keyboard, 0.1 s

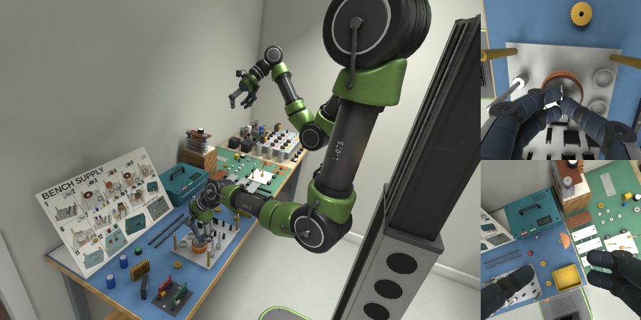R 19 312 1083, -32 93 21, 67 6 74, 52, tips 0 -36 132, 12 34 133, -12 34 133. L -82 688 713, 0 100 0, -88 0 48, 0, tips 0 8 144, 12 -8 146, -12 -5 146. Base. Camera 1556, 4 46 89, 100 -9 0

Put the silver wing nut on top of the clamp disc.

L> thumb 0 2 0 index 0 -2 0 middle 0 -2 0
